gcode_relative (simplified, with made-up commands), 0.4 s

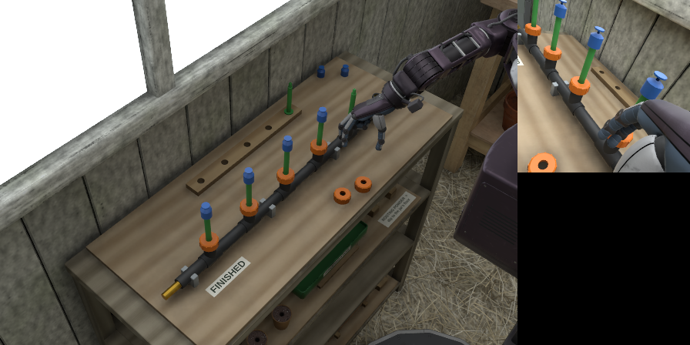R 399 -40 1016, -16 27 -95, 86 51 0, 61, tips 13 2 104, 20 76 106, 6 76 105, -8 34 55, -18 33 50. Base. Camera -67 816 1960, 45 -50 -74, -74 -67 1

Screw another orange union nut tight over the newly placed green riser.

G91 G1 X-1.5 Y37.8 Z-63.3 A7.4 B4.6 C0.4 S61.1
